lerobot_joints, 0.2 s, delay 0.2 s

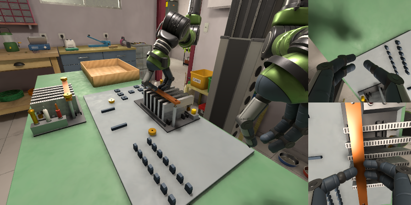R joints -37 12 92 -23 -72 -142, 511 54 123, -3 0 -100, -100 0 3, 12, tips 0 -13 127, 12 16 132, -12 16 132. L joints 32 12 98 36 -91 122, 524 418 165, 0 0 -100, 84 -55 0, 16, tips 0 17 146, 12 -17 147, -12 -16 147. Torso joints 783. Base. Camera 804 479 348, -48 -74 -47, -85 53 2
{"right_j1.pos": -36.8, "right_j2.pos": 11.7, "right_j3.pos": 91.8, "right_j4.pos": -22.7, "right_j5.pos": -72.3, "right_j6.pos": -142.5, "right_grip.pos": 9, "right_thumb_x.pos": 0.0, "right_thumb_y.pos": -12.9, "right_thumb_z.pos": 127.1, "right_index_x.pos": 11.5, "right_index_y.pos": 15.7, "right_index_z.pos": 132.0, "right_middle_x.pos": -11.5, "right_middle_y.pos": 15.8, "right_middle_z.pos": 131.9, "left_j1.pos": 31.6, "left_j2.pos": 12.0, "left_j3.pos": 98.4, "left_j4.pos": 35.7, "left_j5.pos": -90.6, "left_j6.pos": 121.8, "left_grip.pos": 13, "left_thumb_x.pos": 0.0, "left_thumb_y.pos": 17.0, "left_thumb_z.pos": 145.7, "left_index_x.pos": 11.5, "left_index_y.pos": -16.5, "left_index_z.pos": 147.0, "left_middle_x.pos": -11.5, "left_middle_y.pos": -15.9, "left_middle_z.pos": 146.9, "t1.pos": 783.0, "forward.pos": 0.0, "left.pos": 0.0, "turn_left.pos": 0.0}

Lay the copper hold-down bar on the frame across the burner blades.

{"right_j1.pos": -35.1, "right_j2.pos": 14.7, "right_j3.pos": 86.8, "right_j4.pos": -18.4, "right_j5.pos": -74.6, "right_j6.pos": -144.4, "right_grip.pos": 0, "right_thumb_x.pos": 0.0, "right_thumb_y.pos": -1.2, "right_thumb_z.pos": 119.5, "right_index_x.pos": 11.5, "right_index_y.pos": 3.9, "right_index_z.pos": 125.1, "right_middle_x.pos": -11.5, "right_middle_y.pos": 3.8, "right_middle_z.pos": 125.0, "left_j1.pos": 31.7, "left_j2.pos": 11.9, "left_j3.pos": 98.6, "left_j4.pos": 35.7, "left_j5.pos": -90.6, "left_j6.pos": 121.8, "left_grip.pos": 13, "left_thumb_x.pos": 0.0, "left_thumb_y.pos": 17.0, "left_thumb_z.pos": 145.7, "left_index_x.pos": 11.5, "left_index_y.pos": -16.7, "left_index_z.pos": 146.9, "left_middle_x.pos": -11.5, "left_middle_y.pos": -15.4, "left_middle_z.pos": 146.6, "t1.pos": 783.1, "forward.pos": 0.0, "left.pos": 0.0, "turn_left.pos": 0.0}
